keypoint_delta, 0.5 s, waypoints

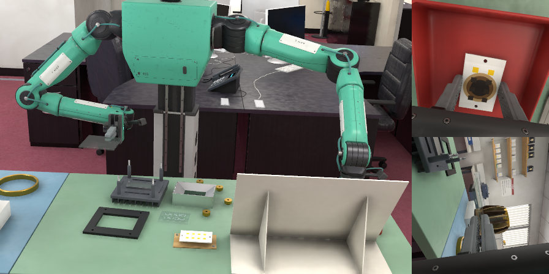R -319 680 1759, -13 0 -99, 1 -100 0, 4. L 463 789 1433, 0 100 0, -13 0 -99, 55. Base. Camera 805, 1 35 93, 100 -4 0

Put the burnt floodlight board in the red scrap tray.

R500500500500495500500504500 L501489501496501489499501511 B500500500
